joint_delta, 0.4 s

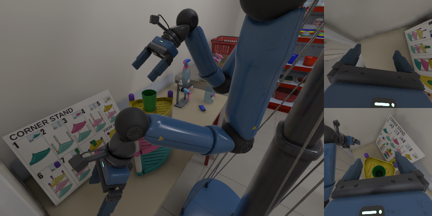R joints -49 21 128 13 -98 163, 392 213 1281, 33 70 -63, 94 -34 11, 94. L joints 49 -10 128 -7 -88 -168, 309 520 1053, 23 44 -87, 89 -46 0, 93. Torso joints 831. Base. Camera 55 606 1460, 47 -70 -54, -83 -56 0

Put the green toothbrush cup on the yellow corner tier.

done
